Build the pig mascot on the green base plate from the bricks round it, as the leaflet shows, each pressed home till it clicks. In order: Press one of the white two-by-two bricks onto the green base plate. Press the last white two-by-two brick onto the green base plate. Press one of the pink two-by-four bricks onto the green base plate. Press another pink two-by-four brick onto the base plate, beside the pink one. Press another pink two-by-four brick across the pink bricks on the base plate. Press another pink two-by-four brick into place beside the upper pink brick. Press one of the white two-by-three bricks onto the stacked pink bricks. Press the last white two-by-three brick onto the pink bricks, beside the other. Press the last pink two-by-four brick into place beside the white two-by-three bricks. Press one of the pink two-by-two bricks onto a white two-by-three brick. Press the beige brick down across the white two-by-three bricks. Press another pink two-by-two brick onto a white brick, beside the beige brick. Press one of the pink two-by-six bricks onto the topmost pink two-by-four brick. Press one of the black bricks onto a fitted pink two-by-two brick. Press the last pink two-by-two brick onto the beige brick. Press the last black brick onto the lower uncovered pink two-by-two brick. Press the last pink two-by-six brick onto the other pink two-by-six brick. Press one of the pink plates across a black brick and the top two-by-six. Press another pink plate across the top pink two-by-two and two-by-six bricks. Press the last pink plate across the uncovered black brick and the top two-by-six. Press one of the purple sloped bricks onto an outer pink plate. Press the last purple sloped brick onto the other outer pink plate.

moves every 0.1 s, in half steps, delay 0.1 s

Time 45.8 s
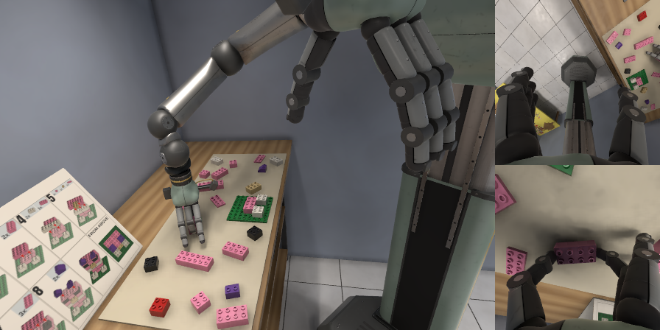C527 R440629419500600500522500402059t500458645i523590639m500535647r477589639e479522471 L521523319500600500437500578126t500576645i523426647m500426647r477426647e585432284

R510464504500502500500i500498501r500493504
R528456515500510500500i500497502r500493504
R553456526500518500500i500496502r500494503
R573462540500526500500
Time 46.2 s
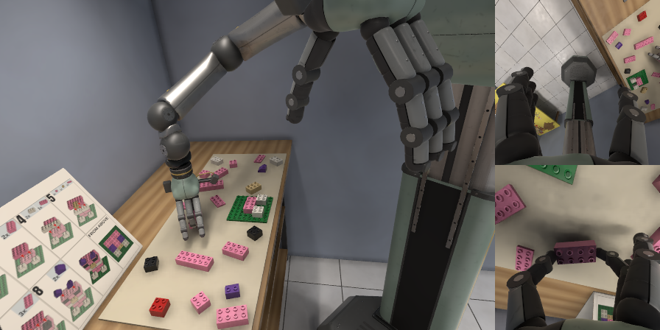C527 R443623420500600500518500402059t500458645i523588641m500535647r477582643e480518475 L521523319500600500437500578126t500576645i523426647m500426647r477426647e585432284

R590470549500532500500
R598484553500534500500i500497501
R594494549500532500500i500497502
R579504541500528498500i500496502
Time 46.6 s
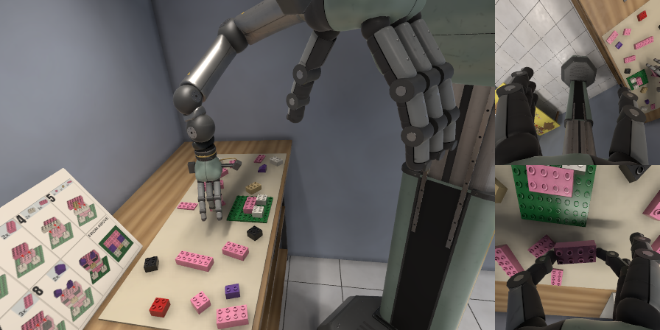C527 R461617430499600500496500400059t500458645i523583643m500535647r477578645e486507489 L521523319500600500437500578126t500576645i523426647m500426647r477426647e585432284

R561514532500522498500
R537526521500512500500
R518532509500506500500
R508530502
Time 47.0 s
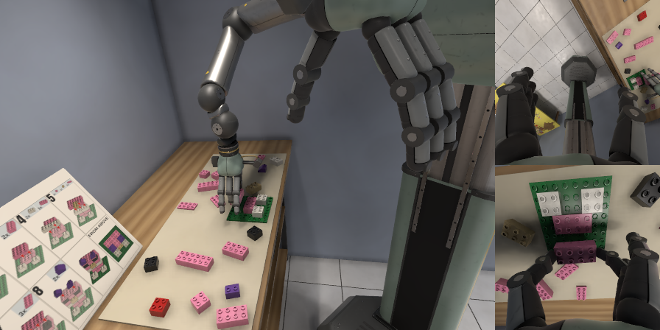C527 R474620437500600501479500402059t500458645i523579645m500534647r477578645e489502494 L521523319500600500437500578126t500576645i523426647m500426647r477426647e585432284

R504520500
R502508500
hold
hold
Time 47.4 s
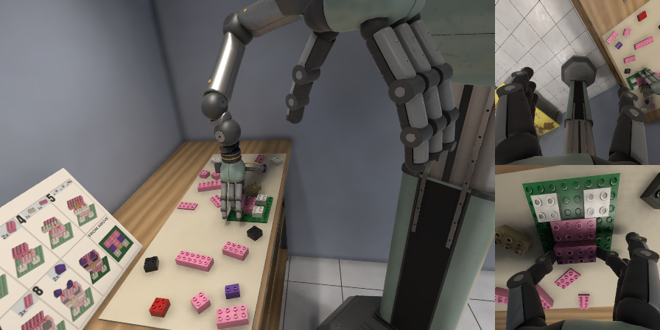C527 R475625438500600500478501402059t500458645i523579645m500534647r477578645e489505493 L521523319500600500437500578126t500576645i523426647m500426647r477426647e585432284

Rt500514498m500481496r500501499
Rt500525495i500503498m500466489r500504498
Rt500536490i500502499m500451478r500503499
Ri500500499m500451477r500501500
R502498500t500536489i500498501m500450476r500498501
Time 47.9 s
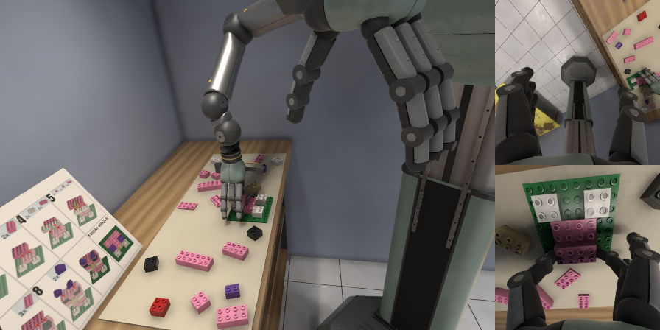C527 R475625438500600500478500402056t500460645i523580644m500534646r477581644e489505493 L521523319500600500437500578126t500576645i523426647m500426647r477426647e585432284

Rt500536489r500497501
Ri500498501
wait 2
R506500500
R508502498
R508502498
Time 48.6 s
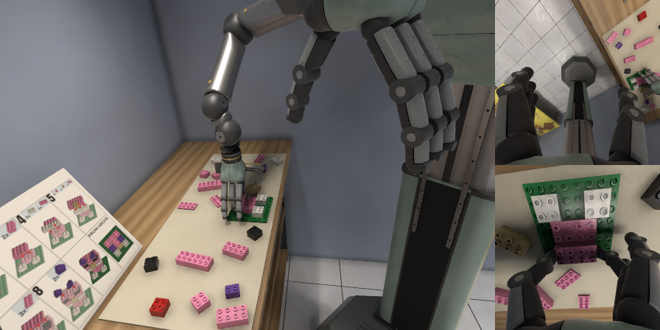C527 R475625438500600500478500402056t500460644i523578645m500534646r477578645e489505493 L521523319500600500437500578126t500576645i523426647m500426647r477426647e585432284

R506502500
R504504500
R504506500
R504508500
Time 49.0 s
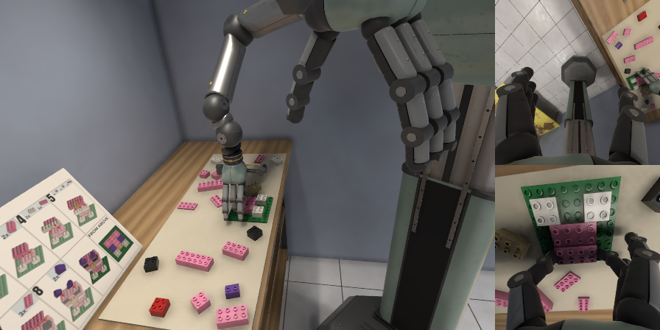C527 R476626437500600500478500402056t500460645i523578645m500534646r477578645e489506493 L521523319500600500437500578126t500576645i523426647m500426647r477426647e585432284

R502512502
R502516502498500500500
R504520502
R504526500500500500500
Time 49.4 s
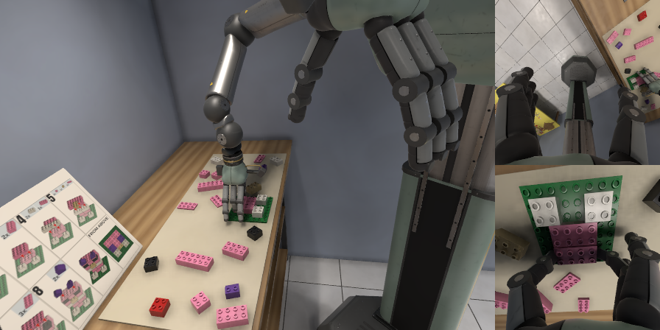C527 R476627437500600500479500402056t500460644i523578645m500534646r477578645e489506493 L521523319500600500437500578126t500576645i523426647m500426647r477426647e585432284

R504526500
hold
hold
hold
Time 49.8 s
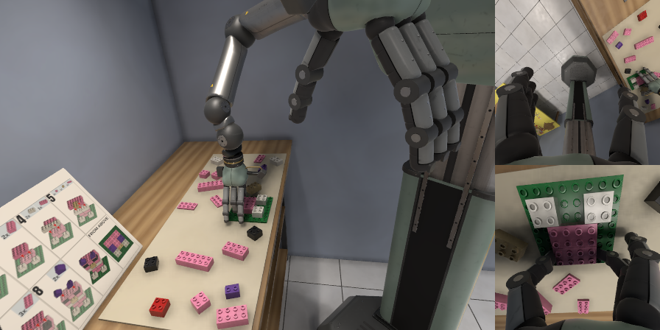C527 R476628437499600500479500402056t500459644i523578645m500533645r477578645e489507493 L521523319500600500437500578126t500576645i523426647m500426647r477426647e585432284

R504516504t500528494m500461486r500499500
R504510504t500510499m500486498r500499500
R504504502t500499500m500500501r500501500
R504500502r500501500
R504496502t500499500m500500501
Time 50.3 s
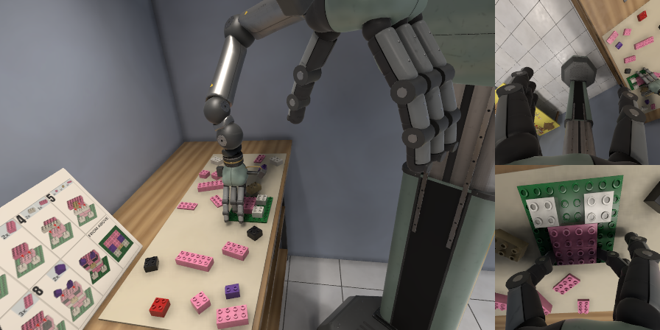C527 R476628437500600500479500402058t500458644i523578645m500534645r477578645e489507493 L521523319500600500437500578126t500576645i523426647m500426647r477426647e585432284

R504494502
R504488502t500497500m500501500
R502482500t500494500i500508496m500507499r500508496
R502478500t500493500i500516491m500510499r500515491
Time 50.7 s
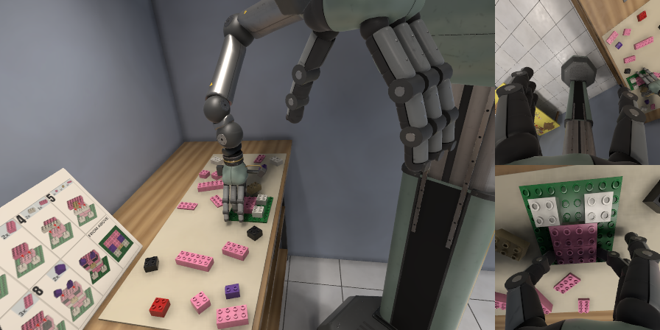C527 R476627437500600500479500402062t500456644i523578645m500536646r477579645e489506493 L521523319500600500437500578126t500576645i523426647m500426647r477426647e585432284

R502476498t500496501i500517490m500508500r500516490
R502478498t500499501i500515490r500515490
R502484500t500502501i500511492m500501501r500511492
R502490500t500503500i500507494
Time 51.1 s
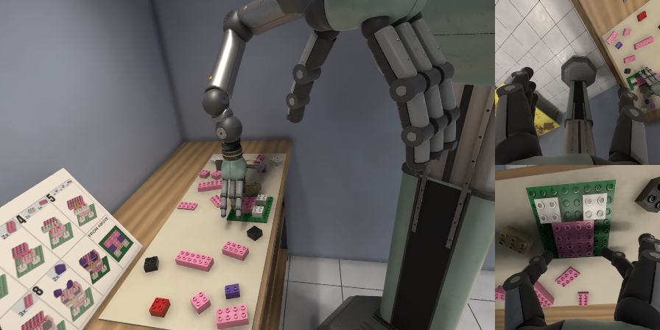C527 R476622437500600500479500402077t500450645i523595636m500545646r477595635e489503494 L521523319500600500437500578126t500576645i523426647m500426647r477426647e585432284

Ri500504496r500504497
Ri500502498
Rr500501499
R502496502m500498500
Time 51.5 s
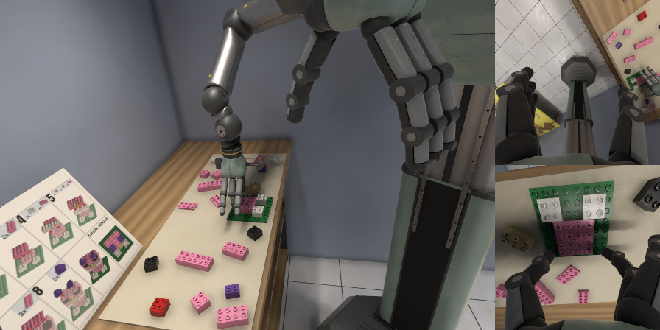C527 R476621437500600500479500402074t500453645i523601630m500545647r477602629e489502494 L521523319500600500437500578126t500576645i523426647m500426647r477426647e585432284

R500486506500496500500t500504500m500495500
R497474516500490500500r500502498
R487466534500482500500t500504500m500495500
R482466551500474500500t500505500m500496500
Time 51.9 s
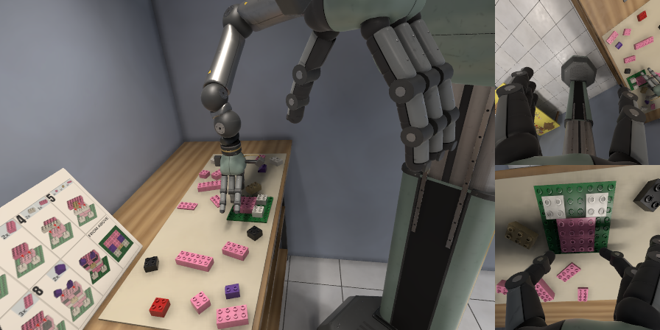C527 R475618439500600500482500402069t500455645i523603629m500542647r477599632e490499495 L521523319500600500437500578126t500576645i523426647m500426647r477426647e585432284

R478474563500468500500t500505500
R476480567500466500500m500494499
R474484569500464500500t500512499i500495504m500481497r500500499
R474488569500464500500t500501500i500501500m500499500r500503497
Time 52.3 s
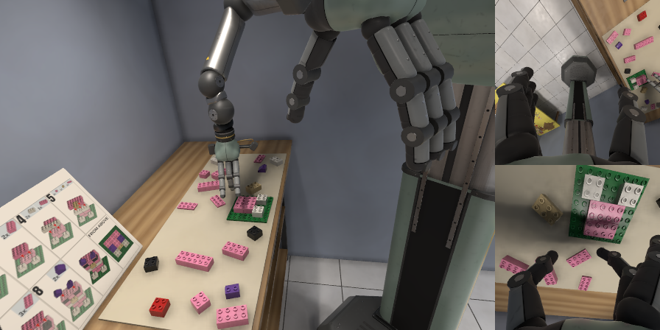C527 R470613452500600500505500400060t500460645i523603629m500537647r477600632e492486499 L521523319500600500437500578126t500576645i523426647m500426647r477426647e585432284

R476492569500466500500m500504501
R474494567500466500500i500502498r500504496
R474496567500464500500t500498500
R476498569500464500500m500502500r500504496
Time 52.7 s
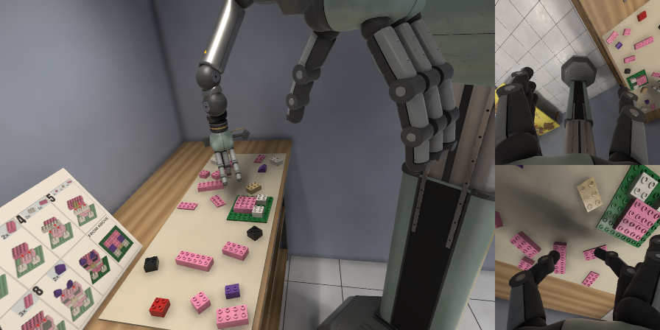C527 R464611467500600500531500405055t500462645i523602629m500535647r477599633e494478500 L521523319500600500437500578126t500576645i523426647m500426647r477426647e585432284

R476500569500464502500r500504496e506494504
R476504569500464500500r500504496
R474508567500466500500
R478512565500466500500
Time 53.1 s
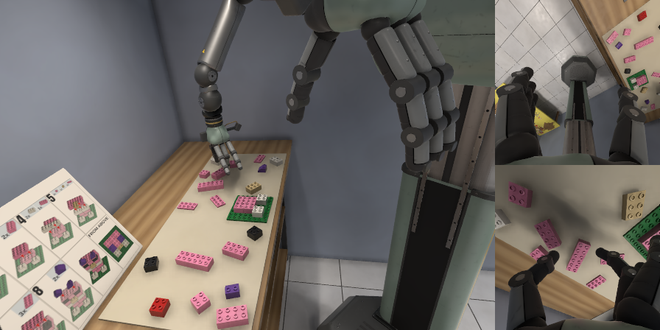C527 R458612482500600500556500417058t500461645i523602629m500537647r477598633e495476501 L521523319500600500437500578126t500576645i523426647m500426647r477426647e585432284

R482518557500470500500
R485522544500476502500r500504496
R493522526500486502500
R498518510
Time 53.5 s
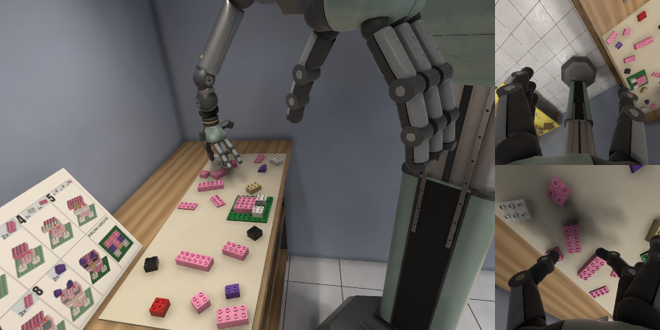C527 R453616495500600500573499432058t500461645i523602629m500537647r477598634e494479500 L521523319500600500437500578126t500576645i523426647m500426647r477426647e585432284

R502510502
Rr500504497
hold
hold
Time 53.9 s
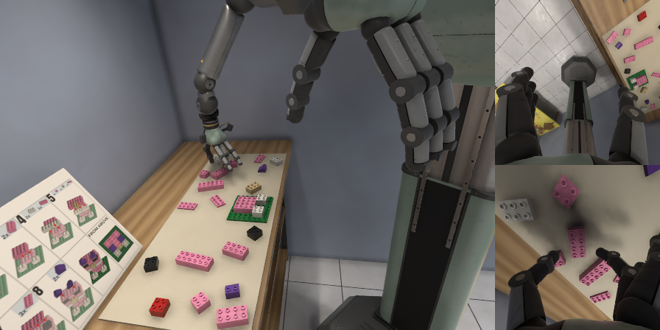C527 R453619496500600500575500434058t500461645i523602629m500537647r477597634e494482500 L521523319500600500437500578126t500576645i523426647m500426647r477426647e585432284

Rr500504496
hold
Rr500504497
hold
hold
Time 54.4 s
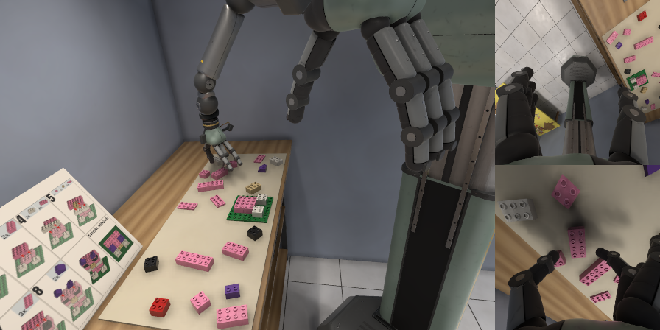C527 R453619496500600500575500434058t500461645i523602629m500537647r477601631e494482500 L521523319500600500437500578126t500576645i523426647m500426647r477426647e585432284

R502512500t500503500m500496500r500501499
R502528498502498500500t500507500m500493500
R502536498t500510500m500490500
R502536500t500512500m500489500
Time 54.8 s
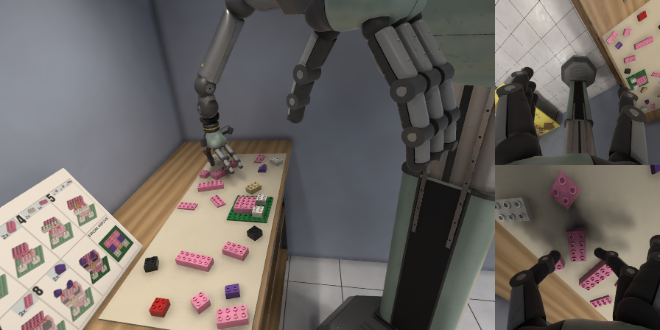C527 R453623496500600500575500434051t500465645i523602629m500533647r477603629e493485500 L521523319500600500437500578126t500576645i523426647m500426647r477426647e585432284

R502526500t500512500m500488500
R502514498t500512500m500488500
R502504498t500502500m500497499
R504500500t500504499i500499502m500493498r500497502
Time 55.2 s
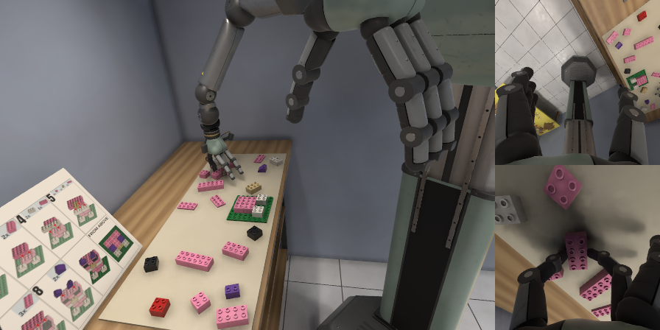C527 R452629496500600500575500434028t500476645i523602629m500522647r477602629e492491499 L521523319500600500437500578126t500576645i523426647m500426647r477426647e585432284

Rt500507497i500496503m500488495r500494505
Rt500509497i500494505m500487496r500494505
Rt500509497i500494505m500487496r500494505
Ri500494505r500494505
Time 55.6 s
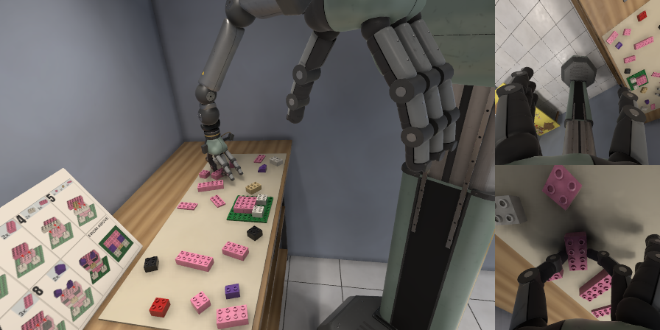C527 R452629496500600500575500434027t500476645i523598633m500521646r477597634e492491499 L521523319500600500437500578126t500576645i523426647m500426647r477426647e585432284

Ri500494505r500493505
Ri500493505r500493504
Ri500493504r500493504
Ri500493504r500493504
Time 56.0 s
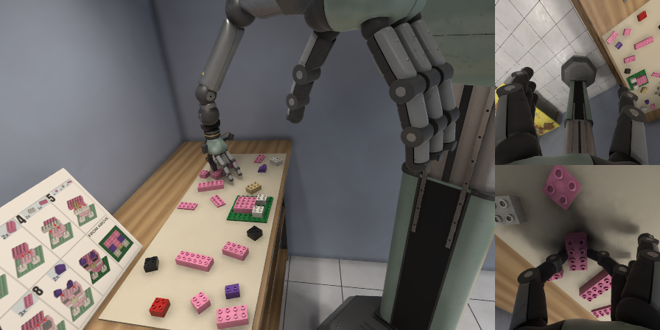C527 R452629496500600500575500434027t500476645i523591638m500521646r477589639e492491499 L521523319500600500437500578126t500576645i523426647m500426647r477426647e585432284

R502496498i500493504r500493504
R504482498i500493504r500493504
R504466496500502500500i500493504
R511454482500510500500
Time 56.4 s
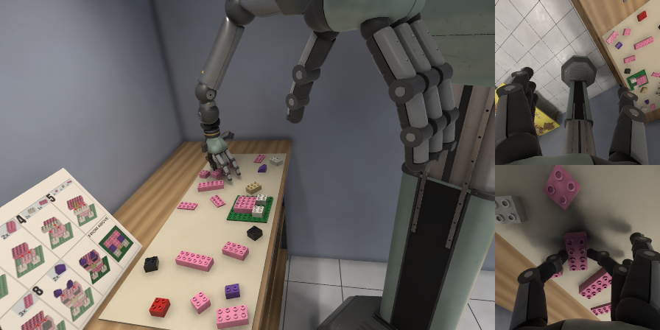C527 R453627496500600501575500434027t500476645i523583643m500521646r477581644e493490499 L521523319500600500437500578126t500576645i523426647m500426647r477426647e585432284

R521448463498520502500
R528452449500528502500
R534462441500534500500
R536472437500536500500
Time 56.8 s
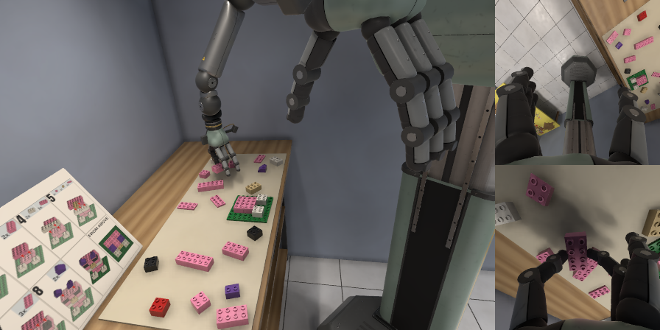C527 R457617487499600501563501422027t500476645i523579645m500521646r477580645e494480500 L521523319500600500437500578126t500576645i523426647m500426647r477426647e585432284

R536478437500534500500
R534484437498534500500
R536488437498536500500
R536490435500536500500
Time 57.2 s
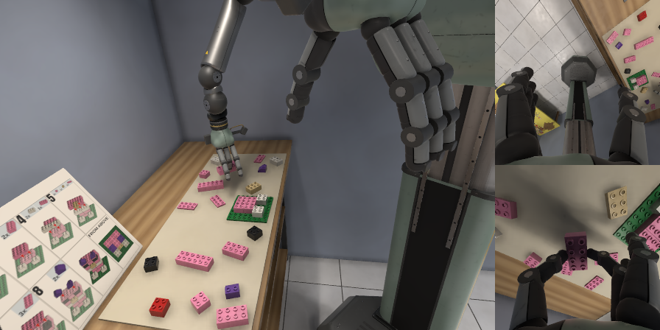C527 R464613473499600500540500408027t500476645i523579645m500521646r477580645e495476500 L521523319500600500437500578126t500576645i523426647m500426647r477426647e585432284

R538494435500536498500
R536496437500534498500
R534498437500534500500
R536502437500536500500
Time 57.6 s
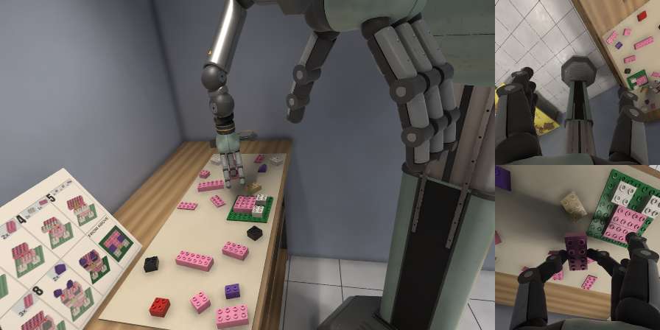C527 R472611459500600500514500401027t500477645i523579645m500521646r477580645e494480500 L521523319500600500437500578126t500576645i523426647m500426647r477426647e585432284

R536506437500536500500
R534512439500532500500
R532518445500530500500
R523524459500522502500
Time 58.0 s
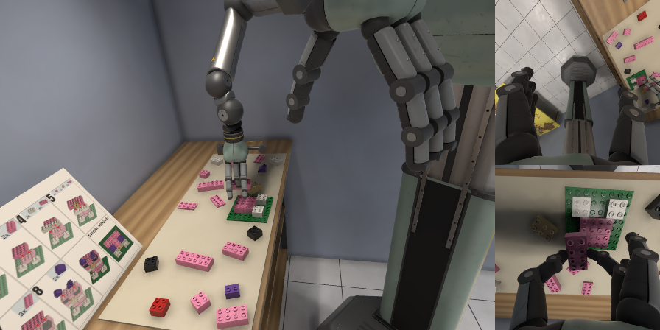C527 R479614445500600500488500401027t500477644i523579645m500521646r477580645e492489499 L521523319500600500437500578126t500576645i523426647m500426647r477426647e585432284

R515526476500512502500
R510522492500506500500
R506516500
R502508500
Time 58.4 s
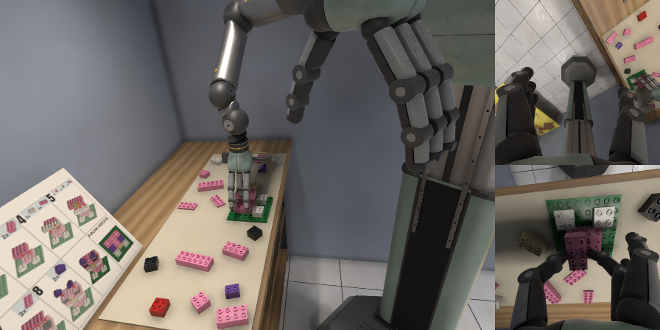C527 R481619441500600500479500402027t500477644i523579645m500521646r477580645e490497496 L521523319500600500437500578126t500576645i523426647m500426647r477426647e585432284

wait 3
Rt500517494i500502499m500475490r500502499
Rt500527488i500503498m500461479r500503498
Rt500532484i500501499m500455472r500501499
Ri500499500r500499500
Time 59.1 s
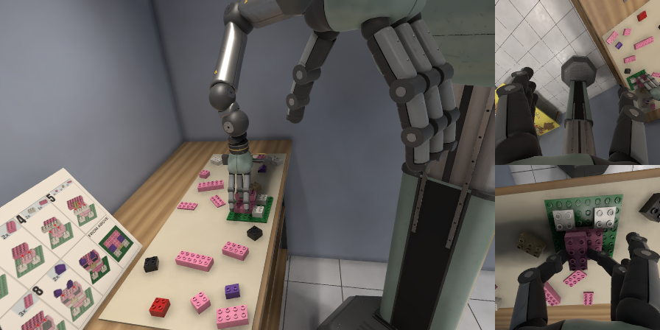C527 R481620441500600500479500402025t500477644i523580644m500520646r477581644e490498496 L521523319500600500437500578126t500576645i523426647m500426647r477426647e585432284

Ri500498501m500455472r500497501
Ri500498501
Rr500498501
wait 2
R504500502498500500500
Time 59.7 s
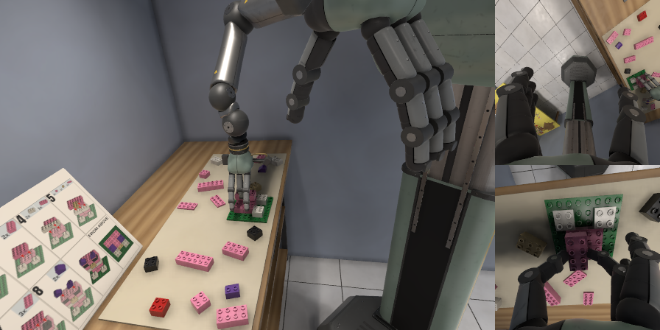C527 R481620441500600500479500402024t500478644i523579645m500520646r477578645e490498496 L521523319500600500437500578126t500576645i523426647m500426647r477426647e585432284

R504502504496502500500
R504502504496502500500
R504502502496502500500
R504504502
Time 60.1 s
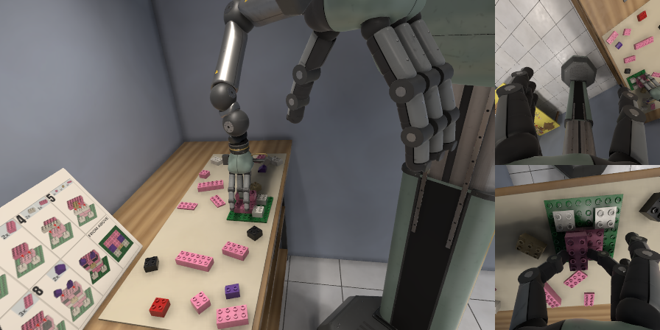C527 R481621441500600498478498402024t500478644i523579645m500520646r477578645e491497497 L521523319500600500437500578126t500576645i523426647m500426647r477426647e585432284

R502506502
R502508500
R504512500
R504516500
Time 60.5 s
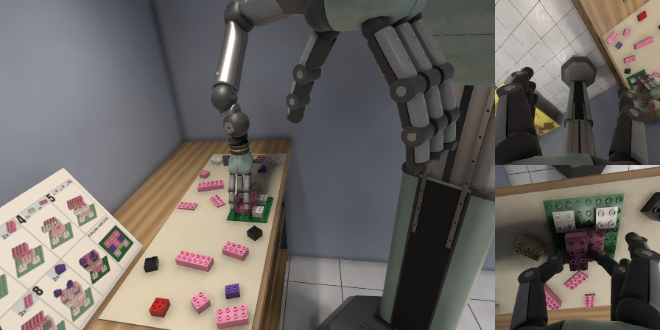C527 R481622441500600497478497403024t500478644i523579645m500520646r477578645e491497497 L521523319500600500437500578126t500576645i523426647m500426647r477426647e585432284

R504520500
R502524500
R504524500
R504524500500500500500
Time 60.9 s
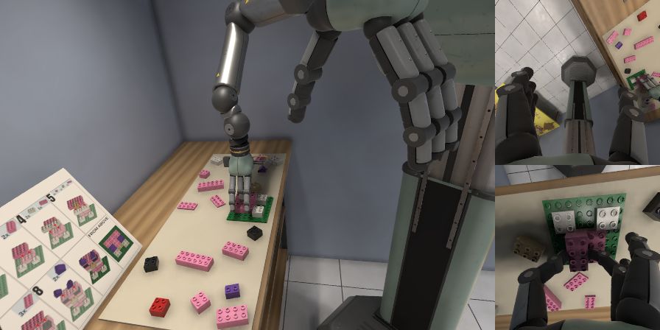C527 R481623441500600497478497402024t500479643i523579645m500520646r477578645e491498497 L521523319500600500437500578126t500576645i523426647m500426647r477426647e585432284

hold
hold
R504514500t500523490m500464482
R504508500t500508497m500486496
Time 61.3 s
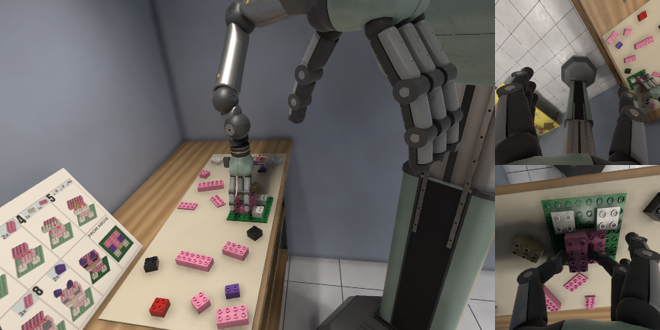C527 R481623441499600497478497402024t500478643i523579645m500520645r477578645e491498497 L521523319500600500437500578126t500576645i523426647m500426647r477426647e585432284

R504504500t500499500m500500501
R504498500
R504496500m500501500
R504490500t500499500
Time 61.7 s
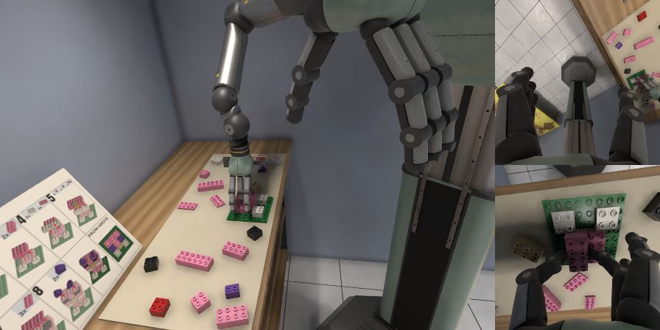C527 R481623441500600497478497402029t500476643i523579645m500522646r477578645e491498497 L520523319500600500437500578126t500576645i523426647m500426647r477426647e585432284

R504478500t500498500m500501499
R502468498502498500500t500492501i500508496m500507500r500508496
R500464492502494500500t500488501i500515491m500512500r500514492
R499464480502488500500t500486501i500516490m500514501r500514492
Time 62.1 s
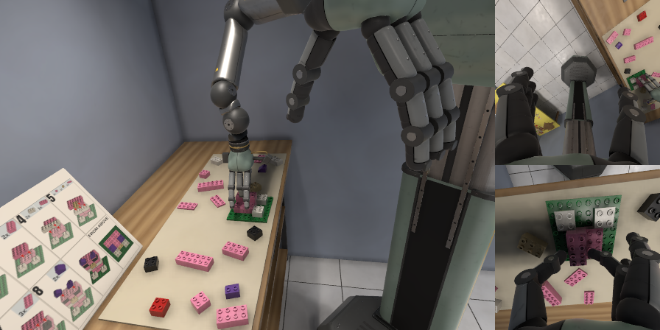C527 R481618441500600497479498402036t500472644i523582643m500526646r477581643e491495497 L521523319500600500437500578126t500576645i523426647m500426647r477426647e585432284

R499472468502478502500t500486501i500515490m500513501r500513491
R497480454502468502500t500486501i500511492m500512501r500511493
R494486448502464500500t500486500m500512500r500509494
R494488448502464500500t500486500i500504497m500512500r500506495
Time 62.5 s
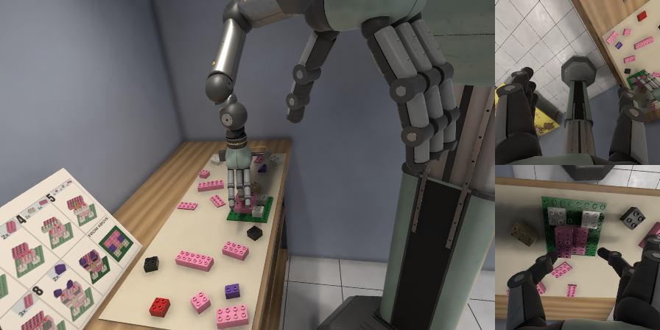C527 R480613433500600499498499400067t500457645i523599632m500541647r477598633e490497496 L521523319500600500437500578126t500576645i523426647m500426647r477426647e585432284

R496492448502464500500m500510500r500503497
R496494448502464500500i500501499r500502498e479542463
R496496448502462500500e479540461
R496496448500462500500
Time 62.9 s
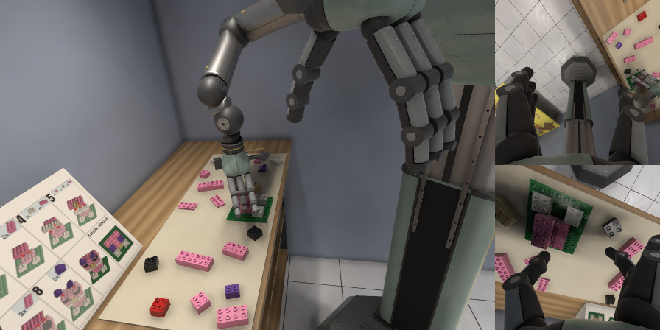C527 R478611422500600500526500403089t500446645i523602630m500552647r477599632e486507489 L521523319500600500437500578126t500576645i523426647m500426647r477426647e585432284

R496500448500464500500i500503497
R494500448500464500500r500504497
R496500448500464500500i500504496e478528451
R496502448500464500500r500502498e472514445
